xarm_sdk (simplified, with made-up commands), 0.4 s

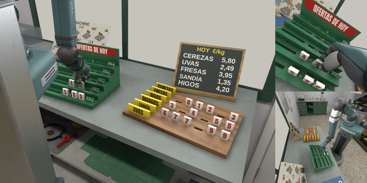R 489 -64 82, 12 18 -98, 89 -46 3, 0, tips 15 35 124, 16 55 126, 6 44 66. Base. Camera -441 -326 567, 87 -1 -49, 0 -100 2
arm.set_servo_cartesian([488.8, -63.6, 82.1, 178.4, -12.5, 63.0])
arm.set_gripper_position(0)
arm.move_thumb(15.2, 35.3, 124.1)
arm.move_index(16.1, 55.4, 125.6)
arm.move_middle(6.4, 43.6, 66.3)
base.move(0.0, 0.0, 0.0)

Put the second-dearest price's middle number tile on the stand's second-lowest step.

arm.set_servo_cartesian([491.0, -61.3, 77.2, 173.7, -13.4, 64.9])
arm.move_thumb(16.0, 39.7, 122.9)
arm.move_index(17.0, 49.9, 123.8)
arm.move_middle(6.3, 43.5, 66.0)
base.move(-0.1, 0.0, 0.0)
